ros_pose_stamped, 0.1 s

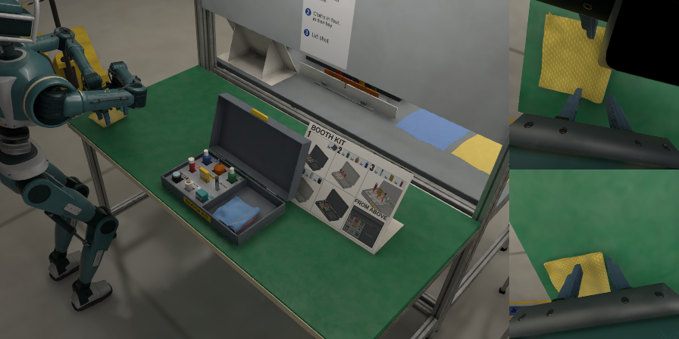R 425 54 835, -6 6 -100, 12 -99 -7, 44. L 327 42 832, 8 8 -99, 14 -99 -7, 44. Base. Camera -415 -1730 2094, 52 56 -65, 74 -68 1
right_pose: {position: {x: 0.4252, y: 0.0537, z: 0.8346}, orientation: {x: -0.997, y: -0.061, z: 0.030, w: 0.032}}
right_gripper: {position: 0.0443}
left_pose: {position: {x: 0.3270, y: 0.0421, z: 0.8321}, orientation: {x: -0.996, y: -0.068, z: -0.044, w: 0.036}}
left_gripper: {position: 0.0442}
base: {forward: 0.0000, left: 0.0000, turn_left: 0.000}

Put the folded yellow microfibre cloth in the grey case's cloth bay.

right_pose: {position: {x: 0.4260, y: 0.0515, z: 0.8231}, orientation: {x: -0.997, y: -0.061, z: 0.033, w: 0.036}}
left_pose: {position: {x: 0.3271, y: 0.0406, z: 0.8218}, orientation: {x: -0.996, y: -0.069, z: -0.043, w: 0.037}}
base: {forward: 0.0000, left: 0.0001, turn_left: 0.000}
